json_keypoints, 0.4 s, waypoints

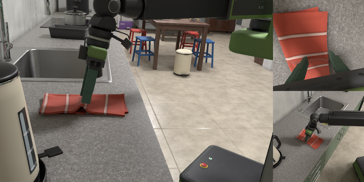R 274 932 957, 5 25 -97, -77 63 12, 59. Camera -272 1434 1261, 55 -75 -36, -79 -61 6
{"arm": {"points": [267.5, 901.8, 1072.9, 304.4, 906.8, 952.2, 243.7, 956.9, 961.7]}}

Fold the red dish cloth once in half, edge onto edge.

{"arm": {"points": [246.3, 892.2, 1069.9, 284.4, 904.5, 951.4, 216.2, 922.5, 952.4]}}
